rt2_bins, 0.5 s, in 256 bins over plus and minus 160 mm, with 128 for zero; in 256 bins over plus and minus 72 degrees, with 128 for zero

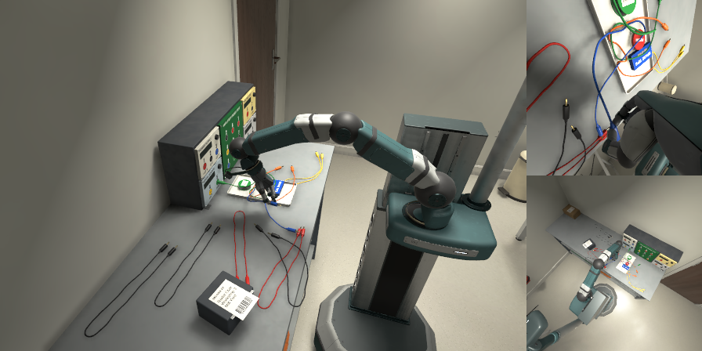R 109 -503 91, 58 54 -61, -80 25 -55, 3, tips 18 34 106, 18 58 108, 7 45 62. Base. Camera 968 -269 857, -78 -24 -58, -30 95 0

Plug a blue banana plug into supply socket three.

0 107 102 145 100 103 185 255 129 130 127 128 127 127 128 128 128 128 128 128
